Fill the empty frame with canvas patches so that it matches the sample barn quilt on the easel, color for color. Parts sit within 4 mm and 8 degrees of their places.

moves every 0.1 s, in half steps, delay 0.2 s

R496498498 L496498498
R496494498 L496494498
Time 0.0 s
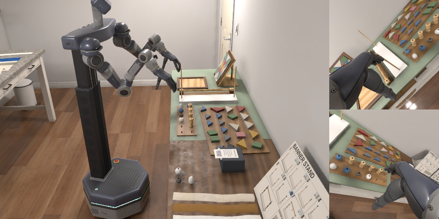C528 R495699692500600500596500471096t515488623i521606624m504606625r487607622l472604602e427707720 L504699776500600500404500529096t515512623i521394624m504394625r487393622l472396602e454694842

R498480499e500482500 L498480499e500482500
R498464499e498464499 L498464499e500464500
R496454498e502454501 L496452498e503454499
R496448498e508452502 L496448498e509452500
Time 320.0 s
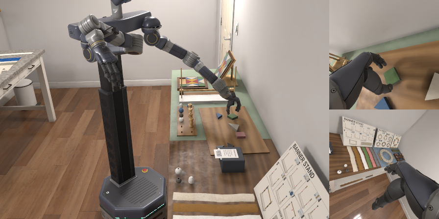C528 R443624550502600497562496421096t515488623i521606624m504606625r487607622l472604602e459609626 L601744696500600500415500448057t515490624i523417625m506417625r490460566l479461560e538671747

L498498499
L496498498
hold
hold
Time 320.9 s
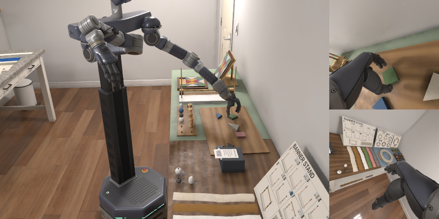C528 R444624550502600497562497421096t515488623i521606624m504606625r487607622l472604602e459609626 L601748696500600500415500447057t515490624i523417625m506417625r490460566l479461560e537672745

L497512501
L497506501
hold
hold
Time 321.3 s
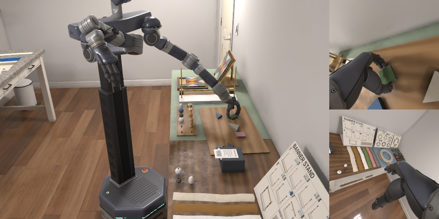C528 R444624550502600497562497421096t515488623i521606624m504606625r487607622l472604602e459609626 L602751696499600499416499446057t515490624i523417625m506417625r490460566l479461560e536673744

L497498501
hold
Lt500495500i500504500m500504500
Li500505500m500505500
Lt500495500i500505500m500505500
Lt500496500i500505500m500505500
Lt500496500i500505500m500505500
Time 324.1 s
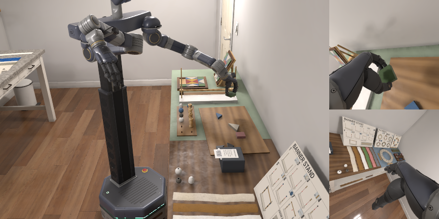C528 R444624550502600497562496421096t515488623i521606624m504606625r487607622l472604602e459609626 L600720716500600500421500438045t515484624i524424625m506424626r490458556l478458551e536665766

hold
B500500506
B500500516
L498498504 B501500527
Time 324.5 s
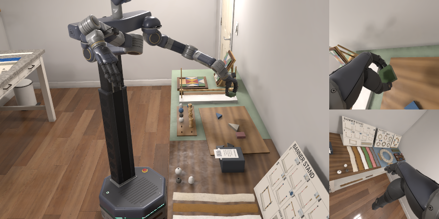C528 R444624550502600497562497421096t515488623i521606624m504606625r487607622l472604602e459609626 L600720716500600500422500438045t515484624i524424625m506424626r490458556l478458551e536665767

B501501537
B501501547
B501501556
B501500563
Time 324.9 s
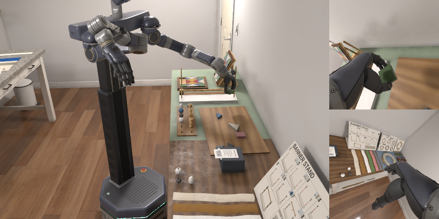C528 R460624552503600498569497428096t515488623i521606624m504606625r487607622l472604602e470609631 L600720732500600500428500431045t515484624i524424625m506424626r490458556l478458551e530665779

B501500569
B501501573
B502501575
B502501576
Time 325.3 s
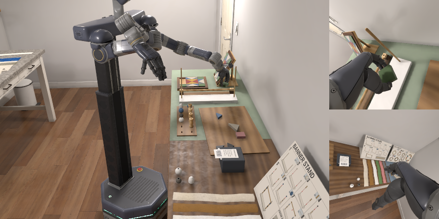C528 R493624563503600498582497443096t515488623i521606624m504606625r487607622l472604602e487609642 L594720768500600500443500418044t515484624i524424625m506424626r490458556l478458551e516665800

B502501575
B501501572
B501501568
B501501563
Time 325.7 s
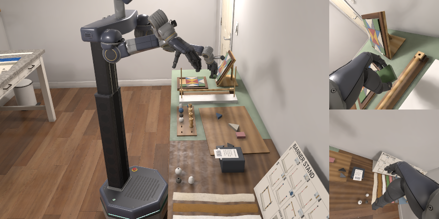C528 R529624583503600499593497464096t515488623i521606624m504606625r487607622l472604602e504609659 L579720806500600500464500407044t515484624i524424625m506424626r490458556l478458551e495665818

B501500556
B501500547
B501501537
B501501526
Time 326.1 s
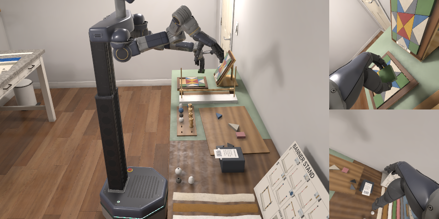C528 R552624605503600499598497482096t515488623i521606624m504606625r487607622l472604602e514609673 L560720833500600500482500402044t515484624i524424625m506424626r490458556l478458551e477665829

B500500516
hold
R496500495
hold
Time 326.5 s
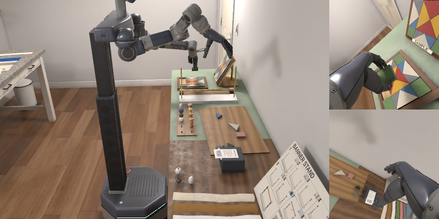C528 R561624615503600499599497489096t515488623i521606624m504606625r487607622l472604602e516609679 L552721843500600500489500401045t515484624i524424625m506424626r490458556l478458551e471665832

hold
hold
hold
hold
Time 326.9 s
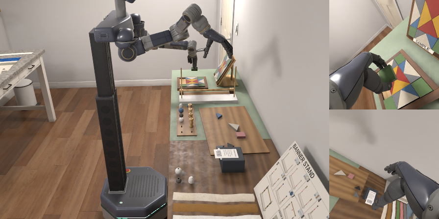C528 R560624614503600500599497489096t515488623i521606624m504606625r487607622l472604602e516609678 L552720842500600500489500401045t515484624i524424625m506424626r490458556l478458551e471665832

hold
hold
L477510518500498500500
L455526540500496500500
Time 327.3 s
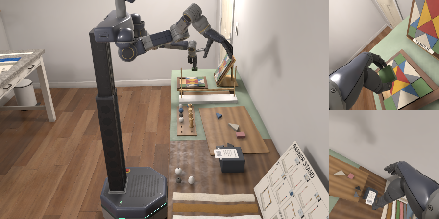C528 R560624614503600500599497489096t515488623i521606624m504606625r487607622l472604602e516609678 L552720842500600500489500401045t515484624i524424625m506424626r490458556l478458551e471665832

L434538558500494500500
L422546570500494500500e431514507
L418552573500494500500e431512503
L425554567500492500500e444514496
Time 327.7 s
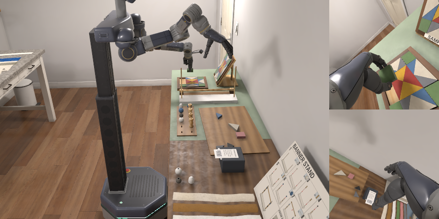C528 R560624614503600500599497489096t515488623i521606624m504606625r487607622l472604602e516609678 L539729855500600500493500400044t515484624i524424625m506424626r490458556l478458551e458668834

L451558542e471518490
L477554518503496499500e495518488
L492534503
hold
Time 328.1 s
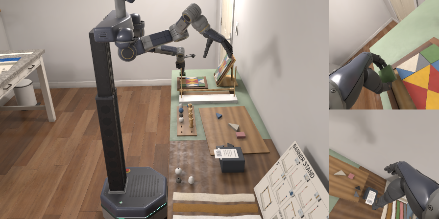C528 R560624615504600500599496489096t515488623i521606624m504606625r487607622l472604602e516609678 L528740865500600500497500400044t515484624i524424625m506424626r490458556l478458551e450671833

L497498496500500500500
hold
L498498499
L500506500t500488498i500506499r500499499
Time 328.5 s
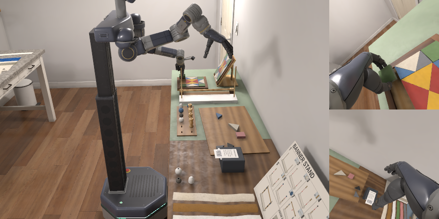C528 R560624614503600500599497489096t515488623i521606624m504606625r487607622l472604602e516609678 L528743865500600500497500400044t515484624i524424625m506424626r490458556l478458551e450672832

L500516500500502500500
L498520499
L499516497
L502506496
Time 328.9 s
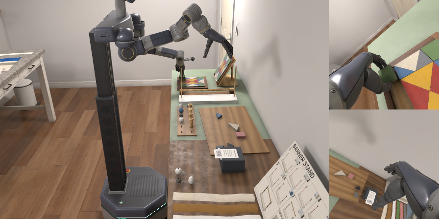C528 R560624614503600500599497489096t515488623i521606624m504606625r487607622l472604602e516609678 L528746866500600500497500400044t515484624i524424625m506424626r490457556l478458551e451673831

L503500495
L502506492512500499500
L498512490522500500500
L497508492516500499500
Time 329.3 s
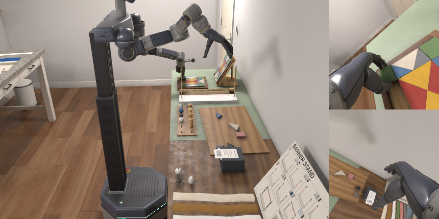C528 R560624614503600500599497489096t515488623i521606624m504606625r487607622l472604602e516609678 L529748865500600504497504400044t515484624i524424625m506424626r490457556l478458551e452674830

hold
hold
hold
hold
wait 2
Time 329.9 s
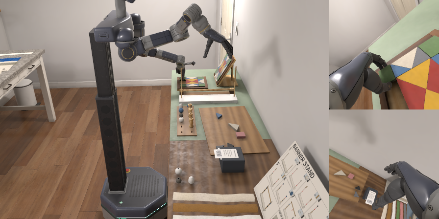C528 R560624614503600500599497489096t515488623i521606624m504606625r487607622l472604602e516609678 L529750864500599511497511401044t515484624i524424625m506424626r490457556l478458551e452676829

hold
Lt500494499i500503500m500503499
Lt499500500i500501500m500501500
Lt500501500i500498500m500498500
Lt500502500i500497500m500497500
Lt500502500i500497500m500497500
hold
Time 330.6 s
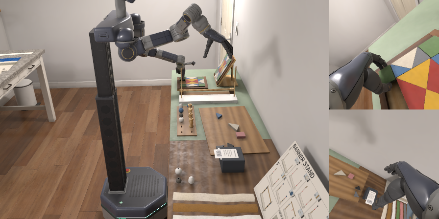C528 R560624614503600500599497489096t515488623i521606624m504606625r487607622l472604602e516609678 L529750864500599511497511401048t514486624i524423625m507423626r490457556l478458551e452676829

Lt501500500m500499500r500501502l500500502
Lr500502506l501502505
Lr500501505l501503504
Lr500501503l501502505
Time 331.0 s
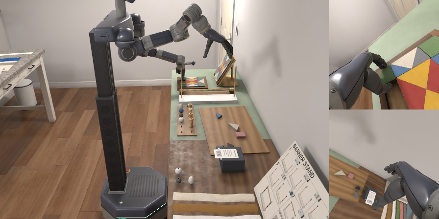C528 R560624614503600500599497489096t515488623i521606624m504606625r487607622l472604602e516609678 L529749864500599511497511401051t515487624i524421625m507420626r490458558l478459553e452676829

Lr500502503l500500503
L496488498t500495500i500505500m500505500r500501505l500500504
L496468498e497488510
L498442499498500499500t500495500i500505500m500506500e493478519
